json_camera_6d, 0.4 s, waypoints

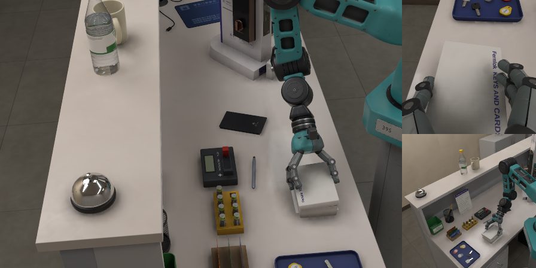R 279 115 1552, 15 97 -20, -98 13 -12, 82, tips 0 -54 122, 19 44 123, 0 43 124, -19 52 122. Camera 1894, -5 -77 -63
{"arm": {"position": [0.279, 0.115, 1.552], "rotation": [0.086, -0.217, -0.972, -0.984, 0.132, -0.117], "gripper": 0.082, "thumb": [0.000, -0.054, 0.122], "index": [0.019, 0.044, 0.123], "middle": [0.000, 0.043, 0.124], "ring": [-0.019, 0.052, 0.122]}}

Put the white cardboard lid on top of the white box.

{"arm": {"position": [0.281, 0.118, 1.555], "rotation": [0.144, -0.211, -0.967, -0.984, 0.074, -0.163], "gripper": 0.068, "thumb": [0.000, -0.048, 0.123], "index": [0.019, 0.044, 0.123], "middle": [0.000, 0.043, 0.124], "ring": [-0.019, 0.041, 0.123]}}
